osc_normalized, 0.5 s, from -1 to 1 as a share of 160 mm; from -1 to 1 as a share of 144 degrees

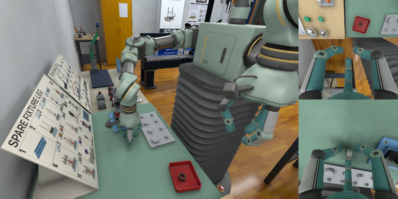R 513 35 27, 0 0 -100, -27 -96 0, 36, tips 0 -26 147, 22 13 147, -22 13 146. L 339 356 290, -1 0 -100, 49 -87 0, 29, tips 0 23 146, 20 -11 146, -20 -11 146. Base. Camera 630 490 505, -35 -79 -51, -92 38 4

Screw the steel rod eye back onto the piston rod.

[-0.002, -0.003, -0.039, 0.000, 0.000, 0.000, 0.50, 0.000, 0.000, 0.000, 0.000, 0.000, 0.000, 0.000, 0.000, 0.000, 0.000, 0.000, 0.000, 0.000, 0.000, 0.000, 0.59, 0.000, 0.000, 0.000, 0.000, 0.000, 0.000, 0.000, 0.000, 0.000, 0.000, 0.000, 0.000]
